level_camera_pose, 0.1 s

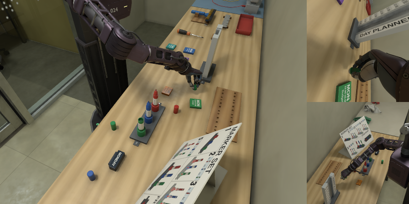R 218 636 713, 28 90 -33, 76 0 65, 9, tips 13 28 104, 20 49 106, 5 50 105, -8 34 53, -17 33 48. Base. Camera 695, 1 73 69, 100 -2 0
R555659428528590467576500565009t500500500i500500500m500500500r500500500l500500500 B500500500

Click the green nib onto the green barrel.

R545652416527590466578500562000t501512496i499493497m500495498r500500498l500500498
